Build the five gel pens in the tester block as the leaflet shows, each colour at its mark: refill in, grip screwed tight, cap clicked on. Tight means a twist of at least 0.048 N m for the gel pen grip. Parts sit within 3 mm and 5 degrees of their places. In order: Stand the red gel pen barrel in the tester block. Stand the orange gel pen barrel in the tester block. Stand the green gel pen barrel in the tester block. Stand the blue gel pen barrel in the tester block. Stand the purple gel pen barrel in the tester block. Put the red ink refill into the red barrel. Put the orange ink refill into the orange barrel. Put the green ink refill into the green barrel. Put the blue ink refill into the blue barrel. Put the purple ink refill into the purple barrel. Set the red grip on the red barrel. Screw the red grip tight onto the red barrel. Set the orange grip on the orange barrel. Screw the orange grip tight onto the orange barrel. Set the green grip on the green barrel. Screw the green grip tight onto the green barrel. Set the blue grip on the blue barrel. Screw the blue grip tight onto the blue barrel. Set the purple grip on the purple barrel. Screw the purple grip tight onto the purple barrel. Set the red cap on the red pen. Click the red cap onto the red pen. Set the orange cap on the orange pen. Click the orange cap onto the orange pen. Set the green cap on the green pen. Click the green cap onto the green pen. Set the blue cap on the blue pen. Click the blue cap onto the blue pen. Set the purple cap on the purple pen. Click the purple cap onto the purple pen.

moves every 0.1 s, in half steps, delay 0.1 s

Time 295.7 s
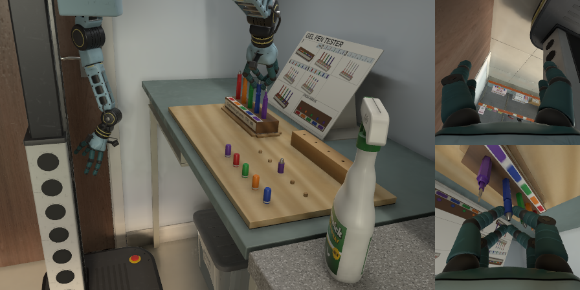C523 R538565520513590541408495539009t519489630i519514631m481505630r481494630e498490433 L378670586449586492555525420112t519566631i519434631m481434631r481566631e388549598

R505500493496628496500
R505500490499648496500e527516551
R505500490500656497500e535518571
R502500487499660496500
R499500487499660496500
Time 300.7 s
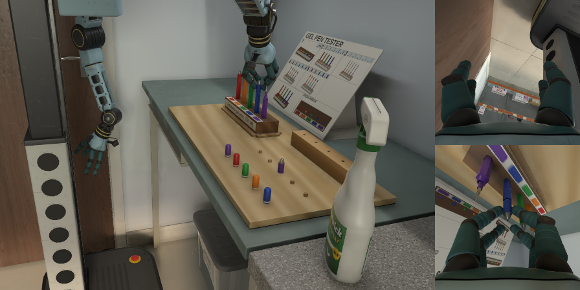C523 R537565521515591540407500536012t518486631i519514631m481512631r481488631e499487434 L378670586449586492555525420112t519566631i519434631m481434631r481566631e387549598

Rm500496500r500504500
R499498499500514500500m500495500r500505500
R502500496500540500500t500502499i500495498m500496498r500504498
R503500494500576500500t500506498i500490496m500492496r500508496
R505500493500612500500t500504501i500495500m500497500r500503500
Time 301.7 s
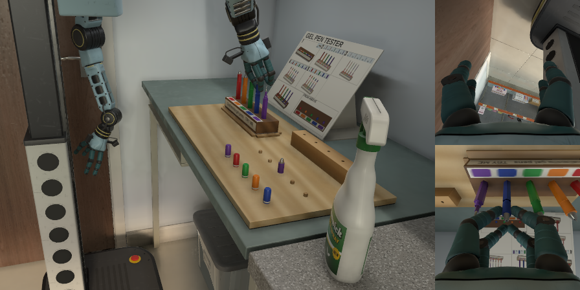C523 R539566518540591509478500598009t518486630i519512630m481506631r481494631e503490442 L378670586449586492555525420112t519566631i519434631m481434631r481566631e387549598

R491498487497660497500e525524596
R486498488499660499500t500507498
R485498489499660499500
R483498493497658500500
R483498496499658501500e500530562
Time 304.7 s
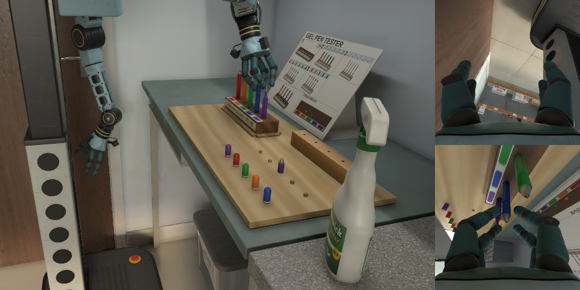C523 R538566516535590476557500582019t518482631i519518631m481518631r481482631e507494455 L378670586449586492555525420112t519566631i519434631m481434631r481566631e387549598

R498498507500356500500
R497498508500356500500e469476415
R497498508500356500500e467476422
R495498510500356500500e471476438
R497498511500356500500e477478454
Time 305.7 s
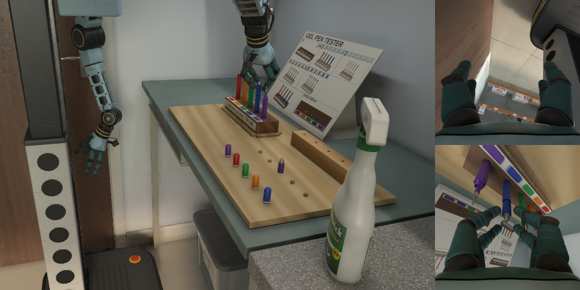C523 R537566521517591538409500541018t518483631i519517631m481517631r481483631e499487435 L378670586449586492555525420112t519566631i519434631m481434631r481566631e387549598

R499498499500498500500t500504500i500495500m500494500r500505500
Rt500505500i500494500m500494500r500505500
Rt500499500i500499500m500494500r500505500
Rm500495500r500505500
Rr500505500
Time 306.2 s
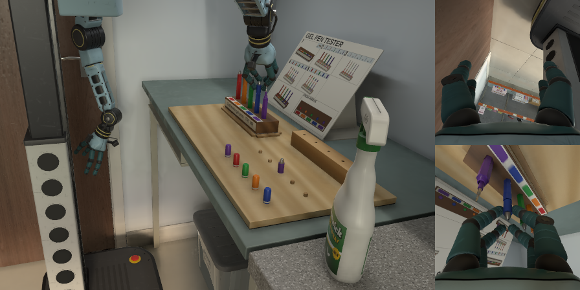C523 R537566521515591540407500536011t518487632i519514632m481508631r481490631e499487435 L378670586449586492555525420112t519566631i519434631m481434631r481566631e387549598

Rt500503499i500495498m500498499r500502499
Rt500506498i500490497m500493496r500506497
Ri500491497r500505497
Rm500494497
R496500498
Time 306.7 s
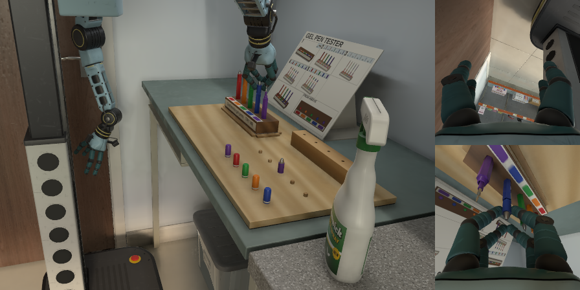C523 R537566521515591540407500536009t518486631i519512631m481505631r481493631e499487435 L378670586449586492555525420112t519566631i519434631m481434631r481566631e387549598

hold
hold
R497498500m500494497
Rt500505498i500492497r500506497
R499498499500504500500m500493497
R500498497500528500500
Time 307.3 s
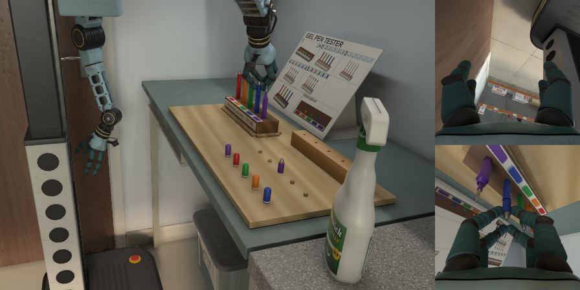C523 R537566521515591540407500536009t518487631i519512631m481505631r481493630e499487435 L378670586449586492555525420112t519566631i519434631m481434631r481566631e387549598

R502500496500556500500t500505498i500491496r500507497
R502500493500596500500
R503500492500626500500t500506498i500489496m500491496r500508497
R503498489500646500500t500508498i500489496r500509496
R504498486500656497500t500509497i500488495m500489495r500511495e533516570
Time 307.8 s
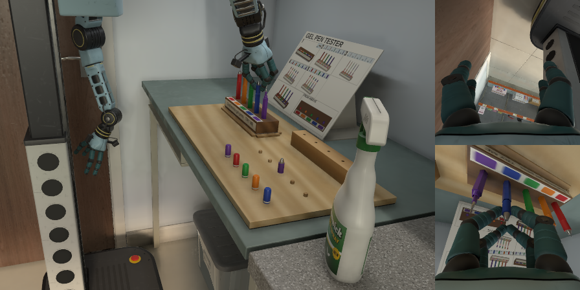C523 R539566519532591525439500579009t518486631i519511631m481505630r481493630e500488436 L378670586449586492555525420112t519566631i519434631m481434631r481566631e387549598

R501498486500658497500i500487494m500488494
R498498486499660496500
R494498487497660497500
R489498488499660499500e521530595
R486498491499660499500e514530590
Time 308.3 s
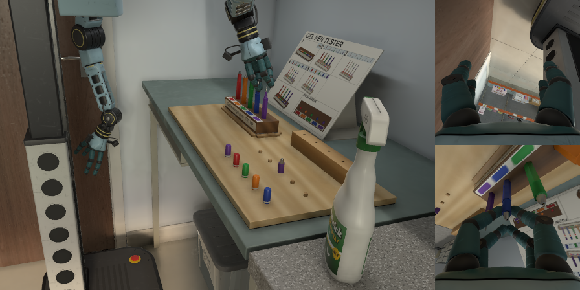C523 R539566516538591482544500590008t518487631i519511631m481504630r481493630e506493451 L378670586449586492555525420112t519566631i519434631m481434631r481566631e387549598

R483498491497658500500e507530580
R482500495497658500500e501530567
R482498498500658500500e500528557
R482498500500658500500e498526542
R483500502500658500500e496526525
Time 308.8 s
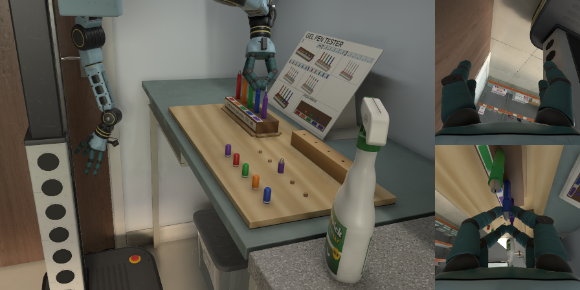C523 R536566514500591458600500500008t518487631i519511631m481504630r481493630e508498467 L378670586449586492555525420112t519566631i519434631m481434631r481566631e387549598

R484498506500656500500e494524505
R487498509500656500500e495520488
R491500511499656501500
R494500511499654501500
R495498510499632501500
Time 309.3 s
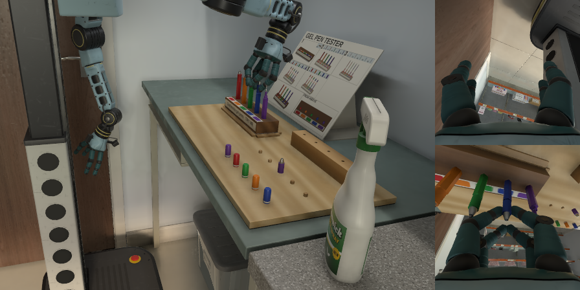C523 R532566516462591481545500411008t518487631i519511631m481504630r481493630e507503468 L377670586449586492555525420112t519566631i519434631m481434631r481566631e387549598

R498498507500598500500t501506498i499490496m500491496r500509496
R500498503500538500500t500502499i500497499m500497499r500503499
R500500497500480500500t500499500i500501500m500501500r500499500
R502498493500424500500t500497500i500503500m500503500r500497500
R503500492500388500500t500495500i500505500m500505500r500495500e510484556
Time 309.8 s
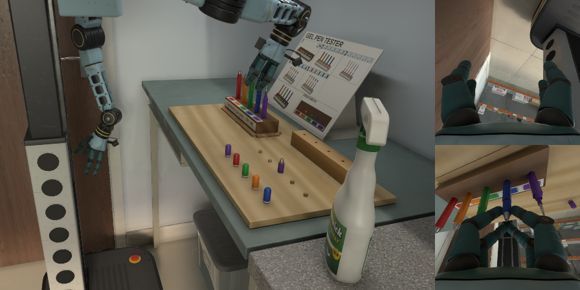C523 R532566517457590497507500400011t518486631i519513631m481506631r481492631e505506461 L378670586449586492555525420112t519566631i519434631m481434631r481566631e387549598

R505498493500366500500t500494500i500506500m500511500r500492500e510478556
R507498493499358499500t500498500m500510500r500492500e508474541
R507498493499356499500i500502500m500508500
R506498495499356499500
R507498496500356500500
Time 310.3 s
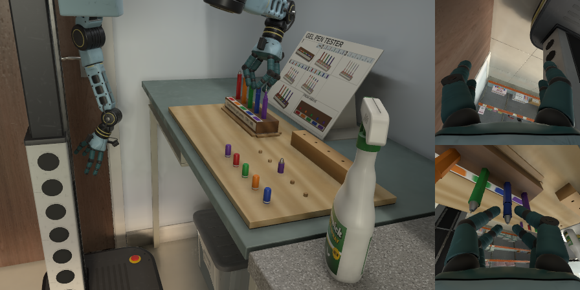C523 R534566515477591465584500446021t518482631i519519631m481517631r481483631e507502470 L378670586449586492555525420112t519566631i519434631m481434631r481566631e387549598

R507498496499356501500e505476479
R507498499499356501500e505472466
R506498500499356501500
R506498503500356500500
R504498504500356500500
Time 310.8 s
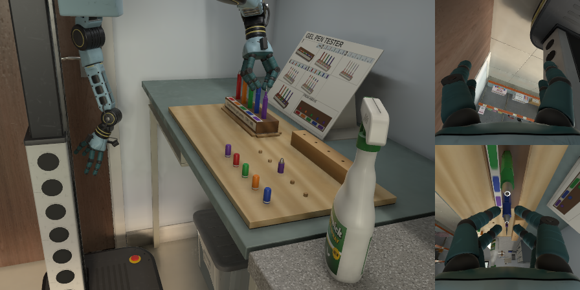C523 R537566515519591462590500543021t518482631i519519631m481518631r481482631e508497465 L378670586449586492555525420112t519566631i519434631m481434631r481566631e387549598

R503500506500356500500e490470423
R501498507500356500500
R498500507500356500500
R497498508500356500500
R497498508500356500500e469472418
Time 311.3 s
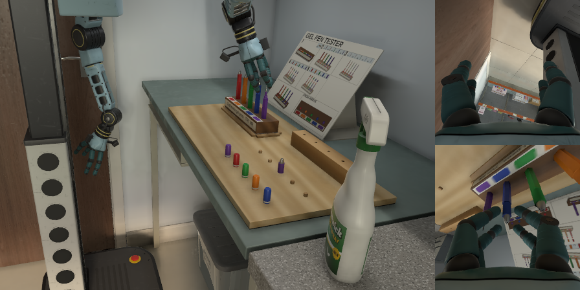C523 R539566517542591496510500599021t518482631i519519631m481518631r481482631e506492450 L378670586449586492555525420112t519566631i519434631m481434631r481566631e387549598

R497498508500356500500
R497498511500356500500
R497498511501360499500
R498496510504382499500
R498496507504410499500t500505500i500494499m500495500r500504500
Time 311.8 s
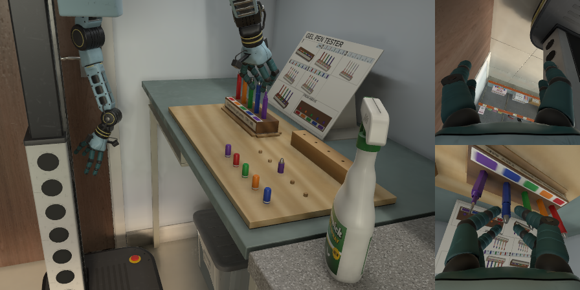C523 R537566520526591532421500562021t518482631i519519631m481518631r481482631e500487436 L378670586449586492555525420112t519566631i519434631m481434631r481566631e387549598

R498496504503448500500
R499496501501476499500i500494500m500495500r500504500
R497498500t501505500i500495500m500495500r500504500
R497498500500500500500t501500500i500501500m500495500r500504500
Rm500495500r500504501
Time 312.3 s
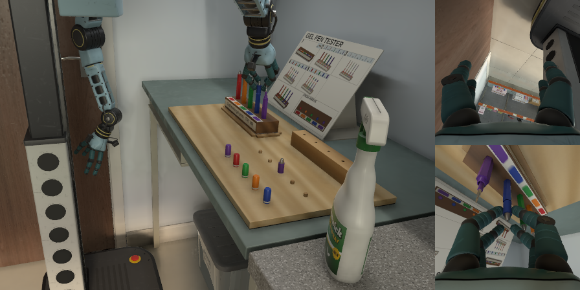C523 R537566521515590540407500536011t519487631i519514632m481512631r481487631e499487435 L378670586449586492555525420112t519566631i519434631m481434631r481566631e387549598

Rm500495500r500504500
Rm500495500r500505500
Rm500496500r500505500
R499500499500514500500r500505500
R500500497500540500500t500503499i500495499m500496498r500503498
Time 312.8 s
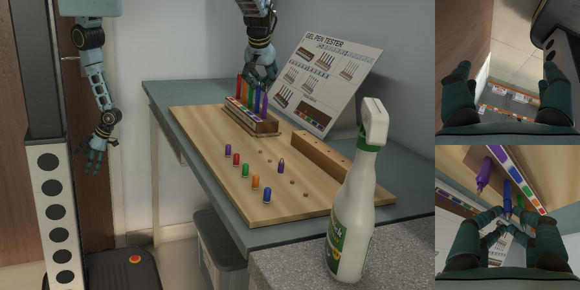C523 R537566521515591540407500537013t519486631i519515631m481506631r481492631e499487435 L378670586449586492555525420112t519566631i519434631m481434631r481566631e387549598

R502500493500576500500t500507498i500490497m500491496r500508496e505496509
R503498492500612500500t500501500i500498500m500498499r500503499
R505498490499638499500t500502499i500497499m500495498r500506498
R506498489500652497500t500505498i500491497m500490496r500511496
R503498489500658497500t500508496i500487494m500486493r500514493
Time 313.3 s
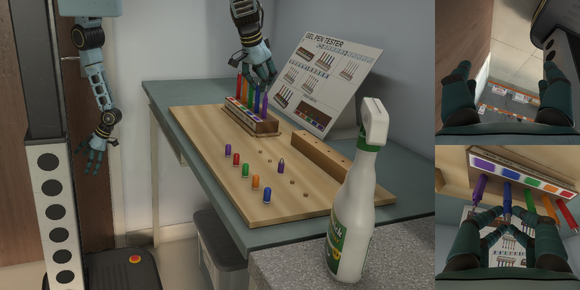C523 R538566519535591522447500585011t519487631i519514631m481506631r481493631e501487437 L378670586449586492555525420112t519566631i519434631m481434631r481566631e387549598

R502498487500660497500i500488495e534524588
R496498487500660497500t500508497r500514493e531524596
R494496487497660497500e525522596
R488498489499660499500
R486498491499660499500
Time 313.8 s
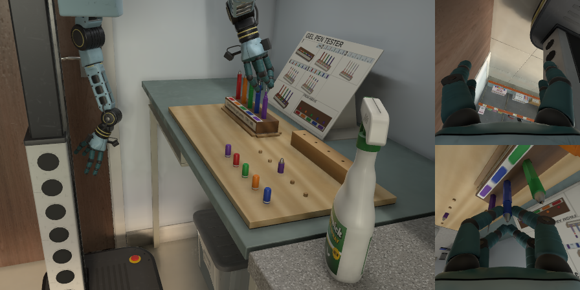C523 R539566515533591474562500578009t519488630i519513631m481505631r481494631e508494457 L378670586449586492555525420112t519566631i519434631m481434631r481566631e387549598

R483498493497658500500
R482498495499658501500e501530564
R480498499499658501500e496526547
R482498500500658500500e497522532
R483500505499658499500
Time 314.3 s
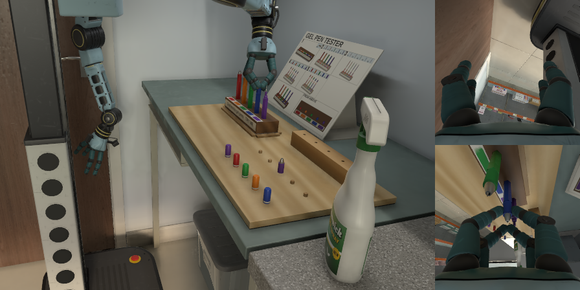C523 R536566514495591458599500489009t519488630i519513631m481505631r481494631e508499468 L378670586449586492555525420112t519566631i519434631m481434631r481566631e387549598

R486500505499656499500
R488500508500656500500
R490500509500656500500e492520456
R494498511500644500500e491516446
R497498508499618501500e490512447
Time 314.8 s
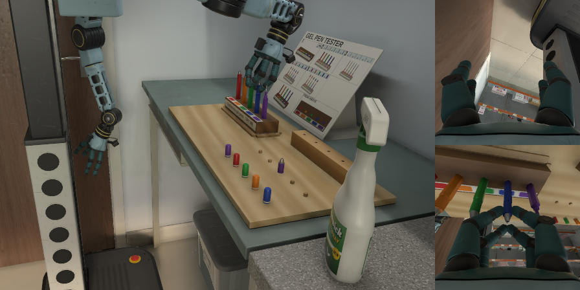C523 R532566516461591485535500406009t519488630i519513631m481505631r481494631e506504467 L378670586449586492555525420112t519566631i519434631m481434631r481566631e387549598

R498498504500568503500t500504499i500494498m500493497r500507497
R499498499501508501500t500499500i500499500m500499500r500499500
R499498496500450500500t500498500i500502500m500502500r500498500
R502498493500404500500t500496500i500504500m500504500r500496500
R505498493500376500500t500494500i500507500m500512500r500490500
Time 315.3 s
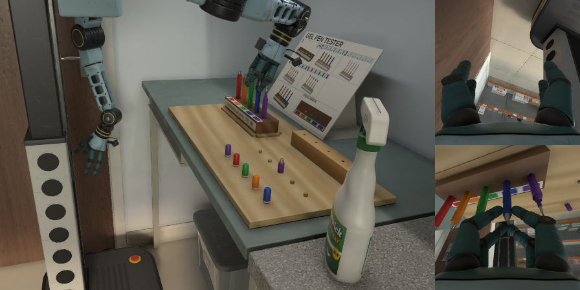C523 R532566517458591494513500401013t519486631i519514631m481507632r481492631e506505462 L378670586449586492555525420112t519566631i519434631m481434631r481566631e387549598

R506498492500362500500t500495500i500505500e509478551
R507498493499356499500t500499500i500501500e507478537
R507498493499356499500e506476519
R507498496499356499500e504478499
R507498496500356500500e506476486
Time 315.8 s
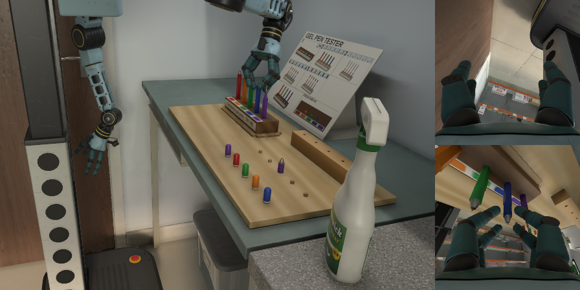C523 R534566515481591462589500455020t519482631i519518631m481518632r481482631e507501470 L378670586449586492555525420112t519566631i519434631m481434631r481566631e387549598

R506498497499356501500e504478472
R507498499499356501500
R506498500500356500500e501472448
R506498503500356500500
R503500506500356500500
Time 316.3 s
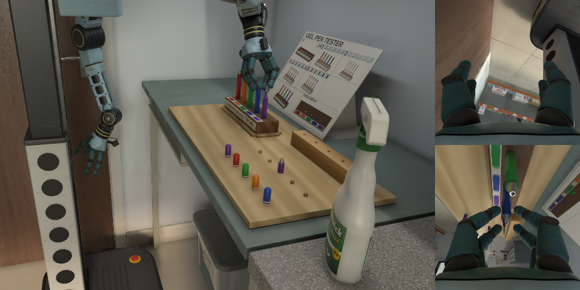C523 R538566515523591464585499552020t519482631i519518631m481518632r481482631e508497464 L378670586449586492555525420112t519566631i519434631m481434631r481566631e387549598

R501500507500356500500
R500498508500356500500e481472420
R498498507500356500500
R497498508500356500500
R497498508500356500500
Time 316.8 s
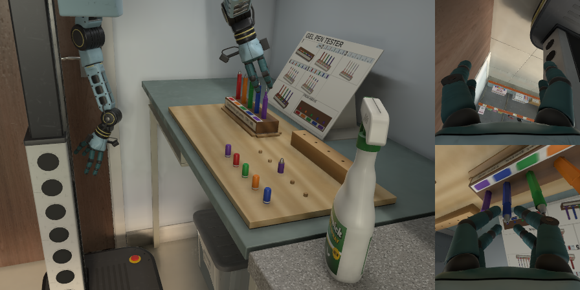C523 R539566517542591500500500600019t519482631i519518631m481518632r481482631e505491448 L378670586449586492555525420112t519566631i519434631m481434631r481566631e387549598

R497498508500356500500e471478438
R497498511501356499500e477476454
R497496511503370497500
R497496508504394499500
R497496506503428500500t500504500i500495500m500494499r500506499
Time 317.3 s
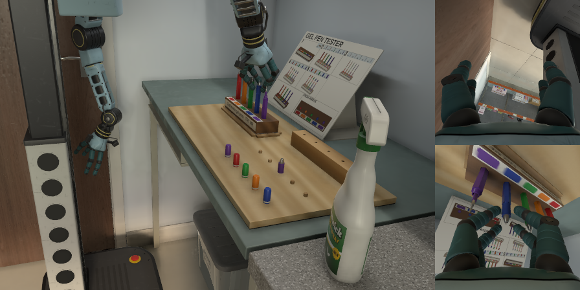C523 R537566520523591534417500556019t519482631i519518631m481518632r481482631e500487436 L378670586449586492555525420112t519566631i519434631m481434631r481566631e387549598

R500496503501464499500
Rt500504500m500494499
R499498499500498500500t500504500i500495500m500495500r500505500
R497500500t500499500i500499500m500496500r500504500
Ri500500499m500496500r500504500
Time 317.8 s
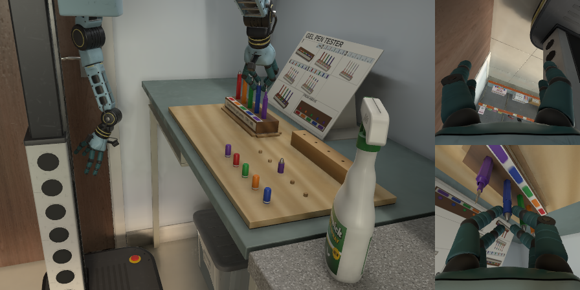C523 R537566521515591540407500536011t519486631i519514631m481511631r481489631e500486435 L378670586449586492555525420112t519566631i519434631m481434631r481566631e387549598

Ri500500499m500495500r500504500
Rr500504500
R499498499500506500500m500496500r500504500
R500498497500528500500t500502500i500497499m500497499r500503499
R502498496500556500500t500506498i500490497m500491496r500508496
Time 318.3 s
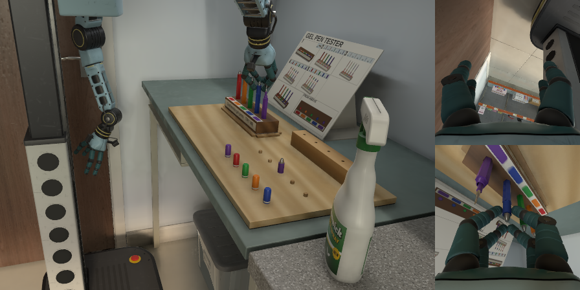C523 R537566521516591539407500537013t519484631i519514631m481507631r481493631e500486435 L378670586449586492555525420112t519566631i519434631m481434631r481566631e387549598

R503500492500592500500t500510496i500485494m500486492r500514492
R503500492500622500500t500510496i500485494m500485492r500515492
R505498490501642499500t500510496e524514548
R505498490500652497500e533514570
R503498489500654497500
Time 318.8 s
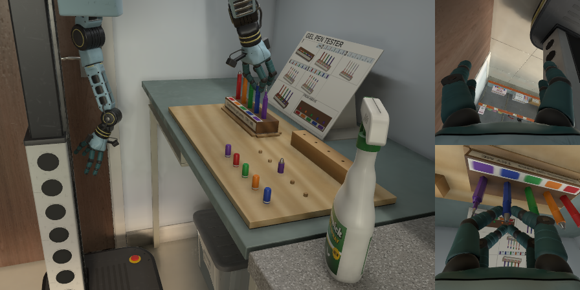C523 R539566519536591519455500589008t519487630i519511630m481505630r481494630e501488438 L378670586449586492555525420112t519566631i519434631m481434631r481566631e387549598

R499498487500656497500
R495498488500656497500
R491498487499656499500e521528592
R488498489497656500500e514530587
R486498491497652500500e509524578
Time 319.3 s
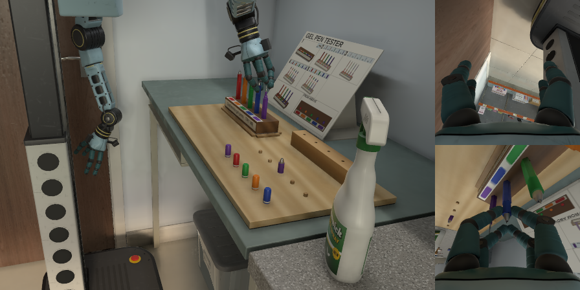C523 R539566515534591476559499581008t519487630i519512630m481505630r481494630e507493455 L378670586449586492555525420112t519566631i519434631m481434631r481566631e387549598

R483498493497640500500
R485498495499622499500
R487498498499598499500
R489498499500574500500t500507498i500489496m500489495r500511495
R492498500500546500500t500502499i500496498m500496498r500504498
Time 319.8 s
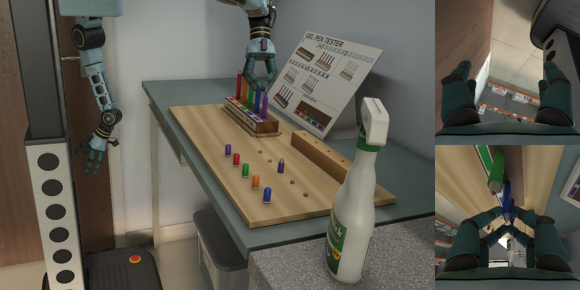C523 R536566514502591458600500505009t518487630i519512630m481505630r481494630e508498467 L378670586449586492555525420112t519566631i519434631m481434631r481566631e387549598

Rt500499500i500501500m500501500r500499500
Rt501497500i500503500m500503500r500497500
Rt500496500i500504500m500505500r500495500
hold
Rt500499500i500502500m500508500r500492500
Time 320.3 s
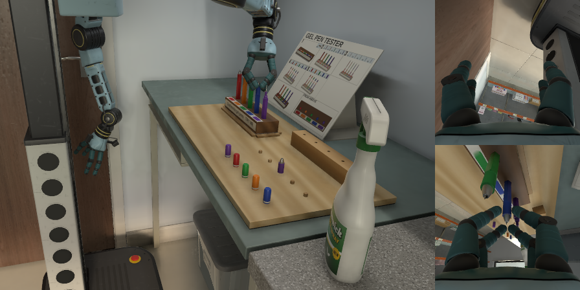C523 R535566514496591458600500491017t518482631i519516631m481510631r481490630e508499469 L377670586449586492555525420112t519566631i519434631m481434631r481566631e387549598

Ri500501500m500507500
R500498500500496500500i500501500m500506500r500494500
R500498500500476500500
R503498500500452500500
R504500502501420499500e502482479
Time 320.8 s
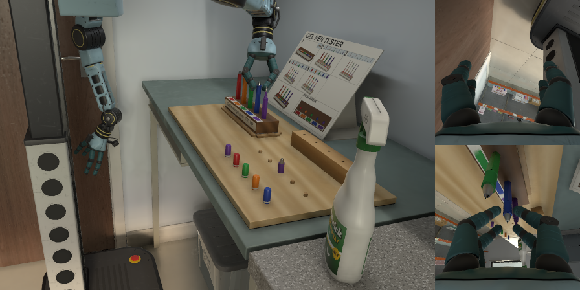C523 R536566514499591458600500498018t518482631i519517631m481517631r481483631e508499468 L378670586449586492555525420112t519566631i519434631m481434631r481566631e387549598

R506500503500394500500i500501500
R506500503500378500500
R507498502500376500500
R506498503500392500500e496478447
R504498502500416500500
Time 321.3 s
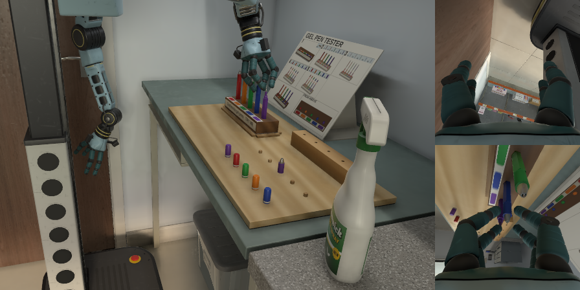C523 R538566515528591468575500566019t519482631i519518631m481518631r481482631e508495461 L378670586449586492555525420112t519566631i519434631m481434631r481566631e387549598

R501498501500448500500
hold
hold
R497500500
hold
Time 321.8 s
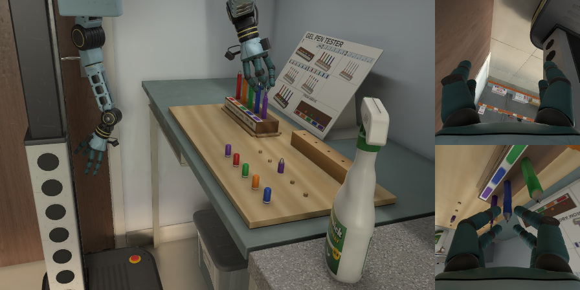C523 R539566516536591478551500586019t519482631i519518631m481518631r481482631e507493456 L378670586449586492555525420112t519566631i519434631m481434631r481566631e387549598

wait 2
Rt500504500i500496500m500496500r500504500
hold
Rt500504500m500496500
Rt500504500i500496500m500496500r500504500
Rt500504500i500496500m500496500
Rt500499500i500501500m500496500r500504500
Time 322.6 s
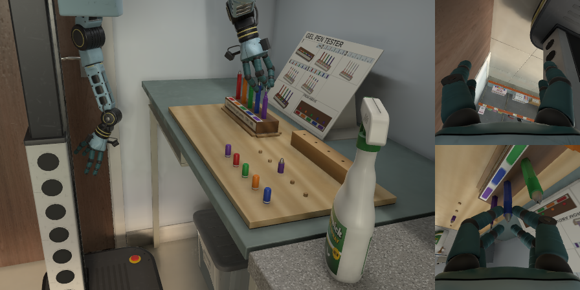C523 R539566515536591478552500586011t518487631i519515631m481513631r481487631e507493456 L378670586449586492555525420112t519566631i519434631m481434631r481566631e387549598

Rm500496500r500504500
Rm500496501
Rm500496500r500504500
Rm500495500r500504500
hold
Ri500499500m500498499r500501500
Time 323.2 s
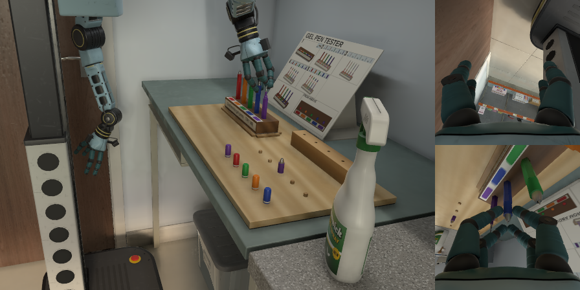C523 R539566515536591478552500586014t518486631i519516631m481506631r481492631e507493456 L378670586449586492555525420112t519566631i519434631m481434631r481566631e387549598

Rt500506498i500490497m500490495r500509496
Rt500504500i500496500m500498499r500504500
Rt500500501i500499500r500502499
Rt500505498i500491497m500490496r500510496
Rt500511495i500482492m500481490r500518490
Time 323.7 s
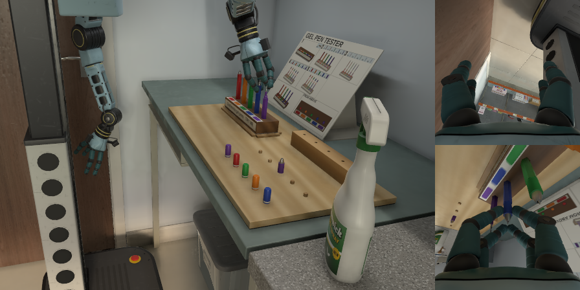C523 R539566516536591478552500586011t518487631i519514631m481506631r481493631e507493456 L378670586449586492555525420112t519566631i519434631m481434631r481566631e387549598

Rt500514493i500478489m500477487r500522487
R499498499500504500500t500512494
R497498497500520500500t500513494m500478487r500522488
R496498496500544500500
R493498495500574500500
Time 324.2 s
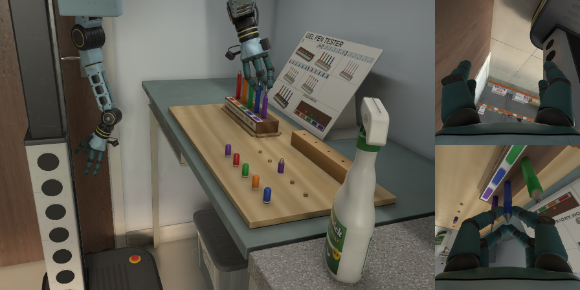C523 R539566515535591476557500582008t518488630i519513630m481504631r481494631e507493456 L378670586449586492555525420112t519566631i519434631m481434631r481566631e387549598

R492498494500594500500e506518551
R490498495499596499500e505516550
R490498495499588499500e504510543
R493498495499570499500e500510527
R495498494500554500500
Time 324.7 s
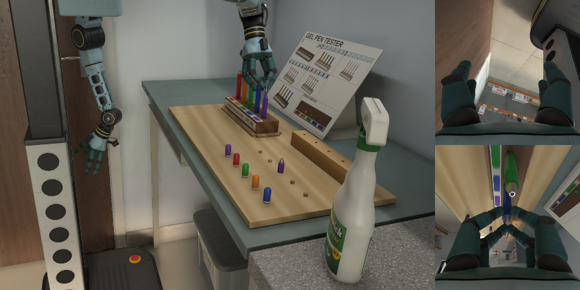C523 R537566515515591460593500536007t518488630i519511630m481504631r481494631e508496464 L378670586449586492555525420112t519566631i519434631m481434631r481566631e387549598

R496500493500534500500
hold
hold
hold
hold
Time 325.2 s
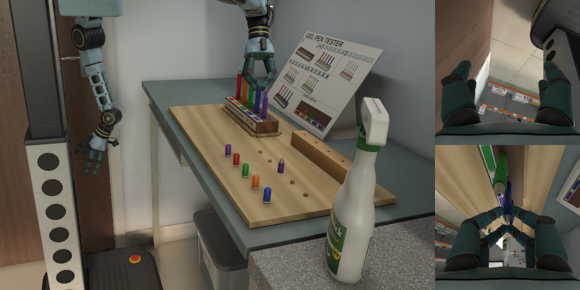C523 R536566514507591458599500517007t518488630i519512630m481504631r481494631e508498467 L377670586449586492555525420112t519566631i519434631m481434631r481566631e387549598

Rt500507497i500490496m500488494r500511494
Rt500498501i500502501m500499500r500499500
Rt500496501i500504501m500502500r500498500
Rt500494501i500505501m500504500r500496500
Rt500492500i500507500m500512499r500491499
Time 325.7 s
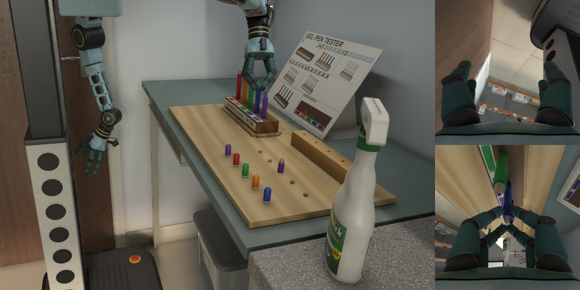C523 R536566514507591458599500517010t519487630i519513630m481506631r481492631e508498467 L377670586449586492555525420112t519566631i519434631m481434631r481566631e387549598

Rt500492500i500508500m500511500r500491500
Rt500498500i500503500
Rt500502500
R499498501500490500500i500498501
R500498500500472500500
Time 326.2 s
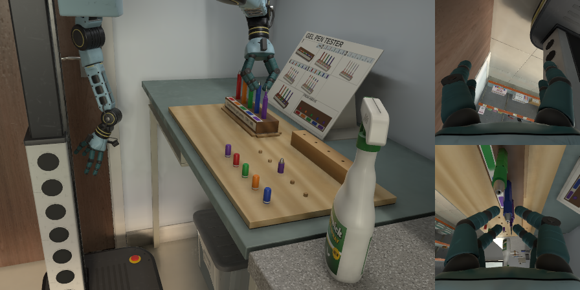C523 R536566514507590458598500517021t518481631i519519630m481517631r481483631e508498467 L378670586449586492555525420112t519566631i519434631m481434631r481566631e387549598

R503498500501446499500
R504498502501422499500
R504498502500414500500
R503500503500422500500e499482469
R501500501500444500500
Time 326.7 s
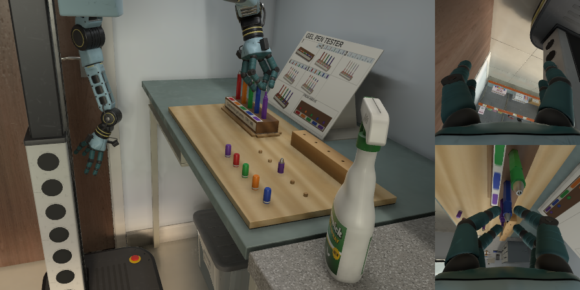C523 R538566514524591465582500557019t518482630i519518631m481518631r481482631e508496462 L377670586449586492555525420112t519566631i519434631m481434631r481566631e387549598

R501500501500468500500
hold
hold
hold
hold
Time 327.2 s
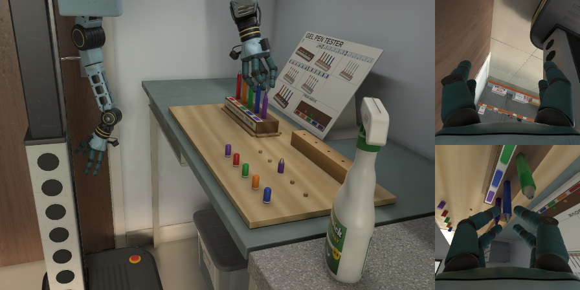C523 R538566515531591471569500572019t518482630i519518631m481518631r481482631e508494459 L378670586449586492555525420112t519566631i519434631m481434631r481566631e387549598

Rt500504501i500494500m500494500r500505500
R497498497
Rt500504501i500494500m500494500r500505500
Rt500501500i500499500m500494500r500505500
Rm500494500r500505500
Rm500494500r500505500
